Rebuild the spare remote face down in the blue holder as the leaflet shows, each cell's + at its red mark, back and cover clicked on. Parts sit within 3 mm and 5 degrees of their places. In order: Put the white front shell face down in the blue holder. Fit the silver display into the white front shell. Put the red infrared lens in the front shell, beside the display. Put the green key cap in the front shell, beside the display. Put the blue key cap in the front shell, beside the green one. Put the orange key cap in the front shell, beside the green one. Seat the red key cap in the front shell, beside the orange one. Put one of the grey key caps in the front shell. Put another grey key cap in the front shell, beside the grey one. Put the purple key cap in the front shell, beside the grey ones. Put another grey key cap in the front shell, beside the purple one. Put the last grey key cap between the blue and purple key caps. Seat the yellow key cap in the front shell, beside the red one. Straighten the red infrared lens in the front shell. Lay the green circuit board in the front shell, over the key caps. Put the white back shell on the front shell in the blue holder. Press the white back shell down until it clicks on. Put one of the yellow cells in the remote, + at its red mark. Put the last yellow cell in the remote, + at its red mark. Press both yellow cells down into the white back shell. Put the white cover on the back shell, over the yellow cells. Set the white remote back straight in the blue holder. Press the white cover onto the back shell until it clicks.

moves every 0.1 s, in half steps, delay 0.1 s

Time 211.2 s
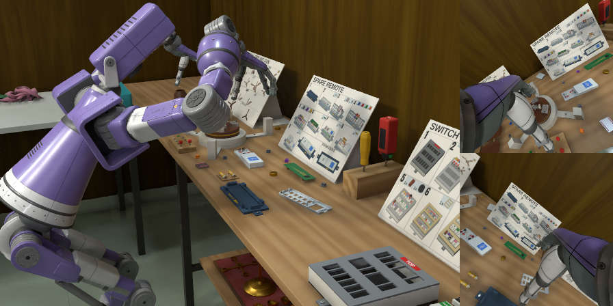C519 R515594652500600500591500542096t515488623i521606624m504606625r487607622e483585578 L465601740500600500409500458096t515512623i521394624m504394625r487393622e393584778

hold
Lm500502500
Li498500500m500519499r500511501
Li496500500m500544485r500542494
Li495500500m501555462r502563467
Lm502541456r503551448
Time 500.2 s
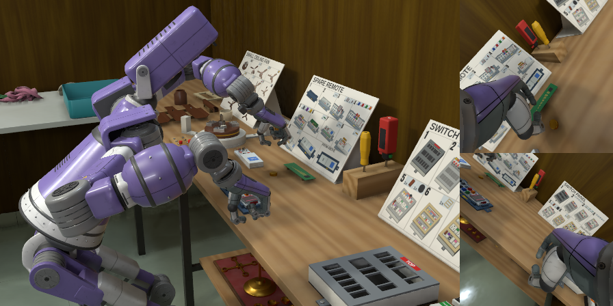C519 R507639533500600499589500545007t518531607i518563608m506543574r490540566e417614507 L536644678501599511400501503008t518470606i518436608m506457574r490459566e466584734

B521536473
B520534474
B519532476
B517530477
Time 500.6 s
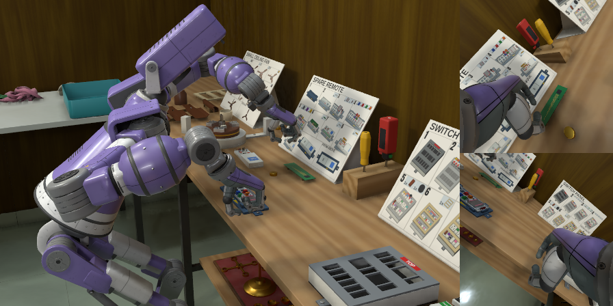C519 R505639541500600499592500538007t518531607i518563608m506543574r490540566e414614522 L545644684502599511401501510008t518470606i518436608m506457574r490459566e479585745

B516527479
B514525481
B512521484
B511519486
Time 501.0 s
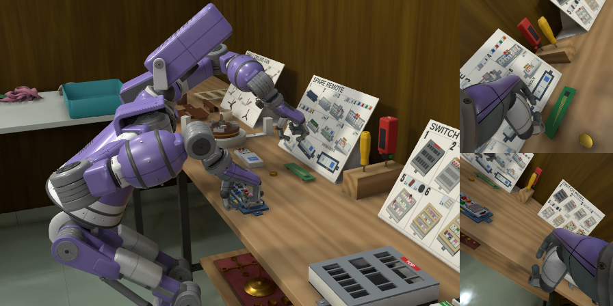C519 R503639548500600499594500533007t518531607i518563608m506543574r490540566e411614534 L551645688502599511401501516008t518470606i518436608m506457574r490459566e489585752

B509516488
B507512490
B505508493
B503505496
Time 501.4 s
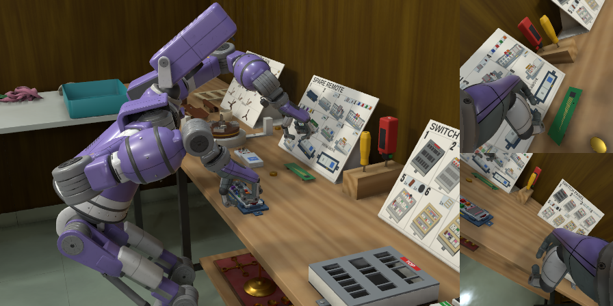C519 R503639551500600499595500530007t518531607i518563608m506543574r490540566e411614540 L555644690503599511402501519008t518470606i518436608m506457574r490459566e495585756

hold
hold
hold
hold
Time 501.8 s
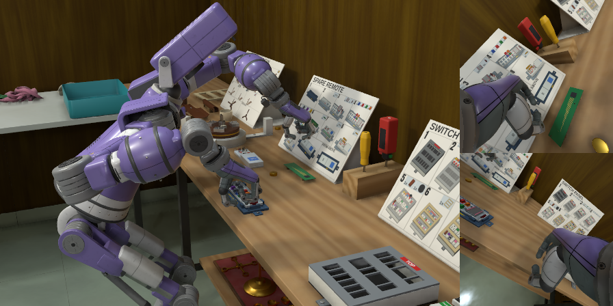C519 R503639551500600499595500530007t518531607i518563608m506543574r490540566e411614540 L555644690503599511402501519008t518470606i518436608m506457574r490459566e495585756

hold
L499484508500494500500
L494468521500488500500
L482458546501480499500
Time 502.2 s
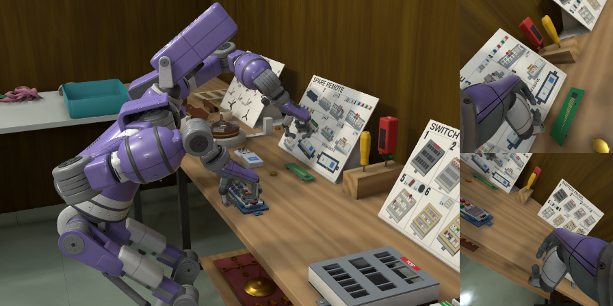C519 R503639551500600499595500530007t518531607i518563608m506543574r490540566e411614540 L555641692502599511401501515008t518470606i518436608m506457574r490459566e494583757

L469462570503474500500e458504540
L454474596503472500500e438520557
L443490611504472502500e425542569
L437498622504470502500e411544568
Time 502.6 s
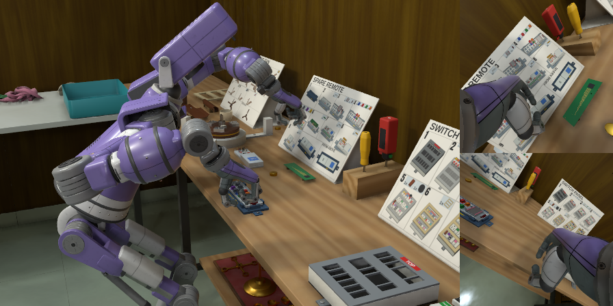C519 R503639551500600500595500530007t518531607i518563608m506543574r490540566e411614540 L546636710501599513400501496008t518470606i518436608m506457574r490459566e482587768

L437502622503470503500
L443500623503472503500
L454500623504472502500
L479500628504470502500
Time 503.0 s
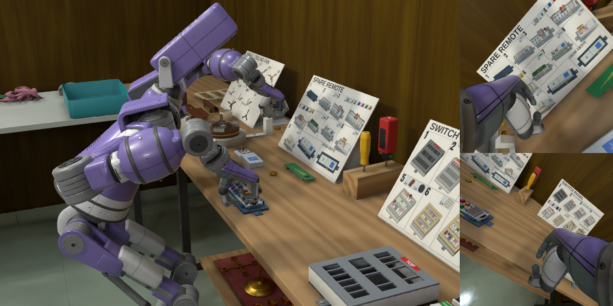C519 R503639551500600500595500530007t518531607i518563608m506543574r490540566e411614540 L535636736497599514403501475008t518470606i518436608m506457574r490459566e462596779

L505500626504470502500
L530502628503468503500
L547502626504468502500
L554500628504470502500
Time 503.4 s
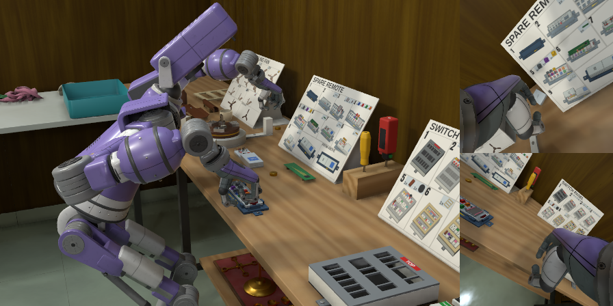C519 R503639551500600499595500530007t518531607i518563608m506543574r490540566e411614540 L539636762492599514411499454008t518470606i518436608m506457574r490459566e456600781

L553500627503470500500
L546508619503470500500
L540516606506470500500e536492489
L528520580506476500500e527492492
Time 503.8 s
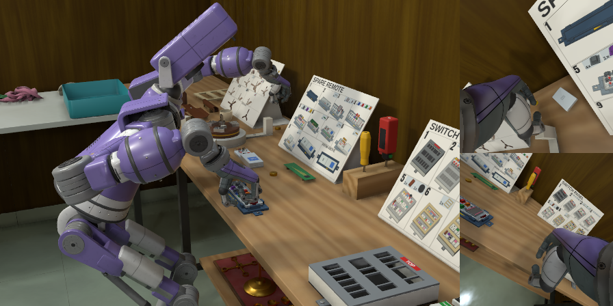C519 R503639551500600499595500530007t518531607i518563608m506543574r490540566e411614540 L549638787487598513423499436008t518470606i518436608m506457574r490459566e462599780

L515518548504482499500
L507512523
hold
hold
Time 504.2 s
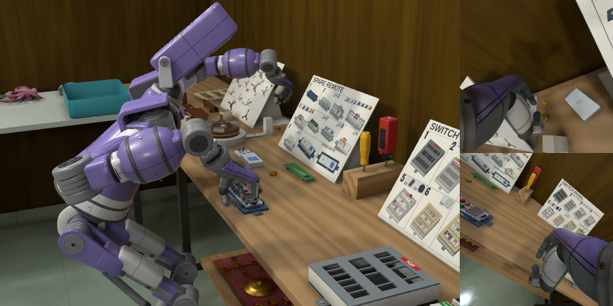C519 R503639551500600499595500530007t518531607i518563608m506543574r490540566e411614540 L551640793487598514428500430008t518470606i518436608m506457574r490459566e464599779

L501500499500500500500
hold
hold
Rt500498500i499502500 L480498504499508499500
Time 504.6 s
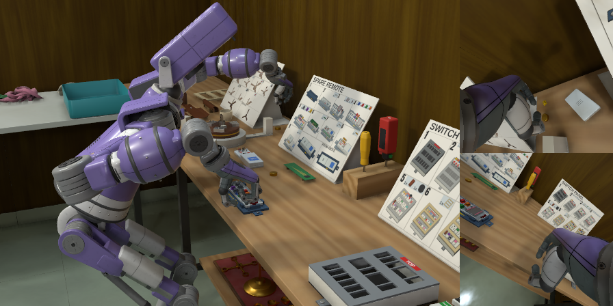C519 R503639551500600499595500530007t518531607i518563608m506543574r490540566e411614540 L551640793487598514428500430008t518470606i518436608m506457574r490459566e465599779

L457492511497516497500
L421486522493528495500
L396480528492538494500
L376476535489544494500
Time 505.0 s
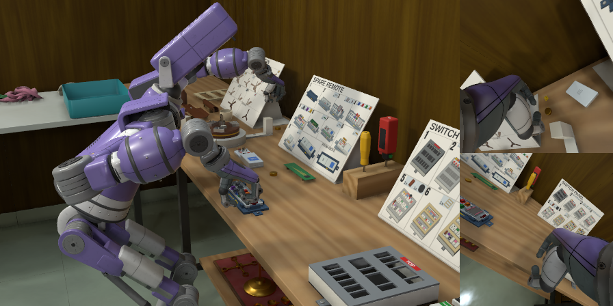C519 R503639551500600499595500530010t518529607i517565608m506543574r490540566e411614540 L537637797492599512417500444008t518470606i518436608m506457574r490459566e446604783

L369476536488548495500
L366476536488550495500
L368474529489548496500
L373474508490542498500
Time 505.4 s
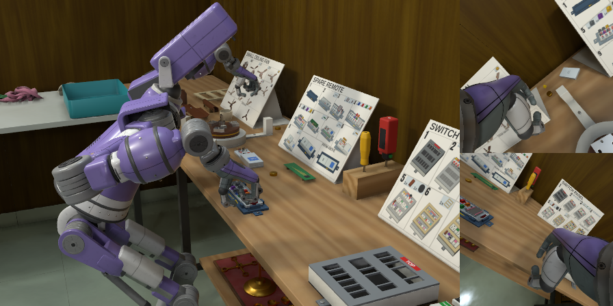C519 R503639551500600500595500530010t518529607i517565608m506543574r490540566e411614540 L510632804499600506403501475008t518470606i518436608m506457574r490459566e421613780

L385474479492532499500
L394474444493522501500
L402474419494516502500
L407476404496512501500
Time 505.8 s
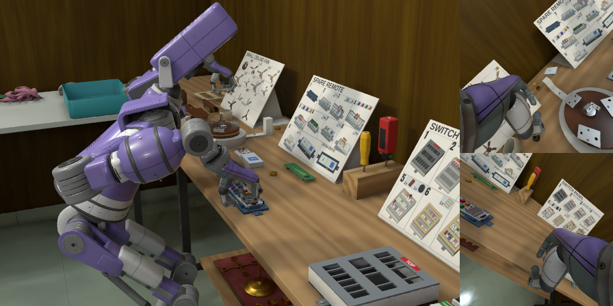C519 R503639551500600499595500530010t518529607i517565608m506543574r490540566e411614540 L488627794501600502400501493008t518470606i518436608m506457574r490459566e405620773

L408476399496510501500e425510451
L411476402496508501500
L416478408496508504500
L436484431
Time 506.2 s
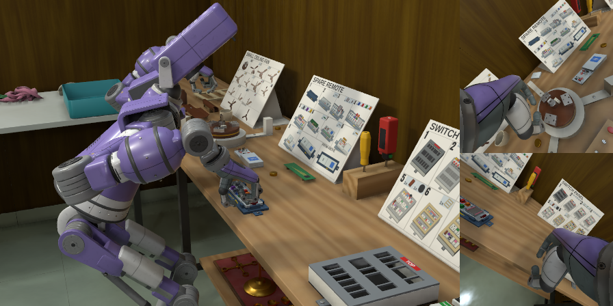C519 R503639551500600499595500530010t518529607i517565608m506543574r490540566e411614540 L469622774501600501400501499008t518470606i518436608m506457574r490459566e391623763

L460490455496504501500
L480494478
hold
hold
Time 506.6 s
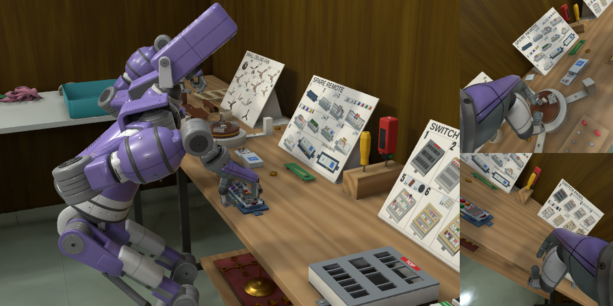C519 R503639551500600499595500530010t518529607i517565608m506543574r490540566e411614540 L464621768501600500400501501008t518470606i518436608m506457574r490459566e388624760

hold
B500501501
B500503504
B499506508
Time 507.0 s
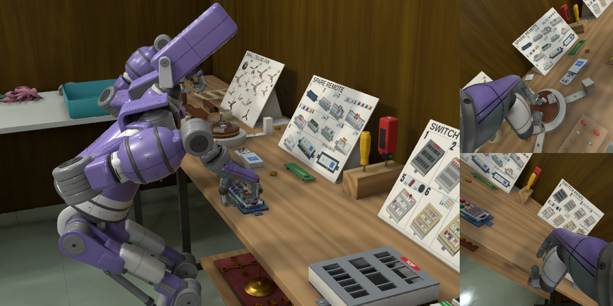C519 R503640552500600499595500531010t518529607i517565608m506543574r490540566e411614541 L463621769500600500400500500008t518470606i518436608m506457574r490459566e388624760

B499510513
B499515518
B499518523
B499521527
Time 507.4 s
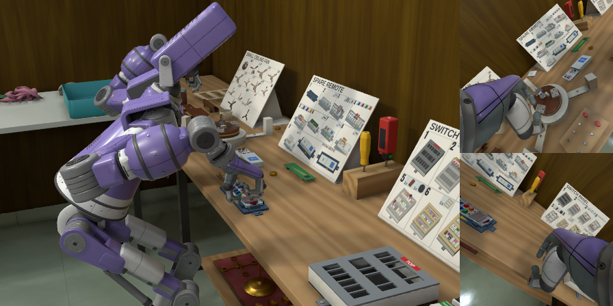C519 R507640561500600499594500535010t518529607i517565608m506543574r490540566e416614546 L457621776500600500400500496008t518470606i518436608m506457574r490459566e382624764

B498524531
B498528534
B498531538
B498532540
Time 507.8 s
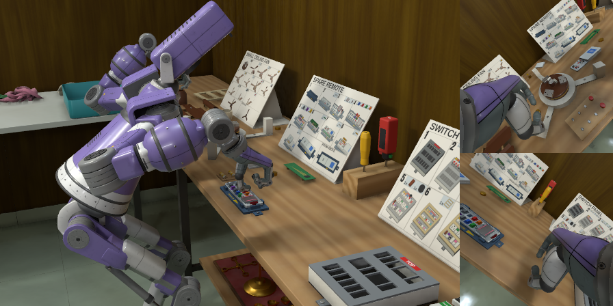C519 R514639581500600499590500544010t518529607i517565608m506543574r490540566e424614556 L443621790500600500401500486008t518470606i518436608m506457574r490459566e370624770

B497534543
B496536545
B496538548
B497538548
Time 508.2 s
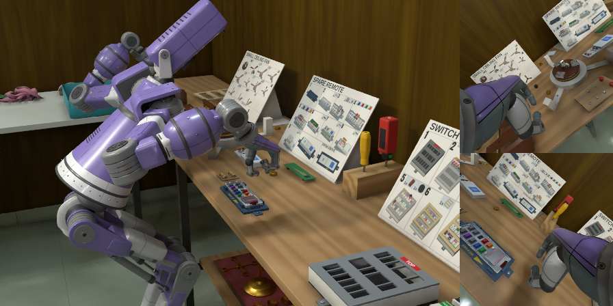C519 R520639608500600499583500555010t518529607i517565608m506543574r490540566e434614572 L422621806501600500404500473008t518470606i518436608m506457574r490459566e352624777

B497540550
B496541551
B496540551
B496540551
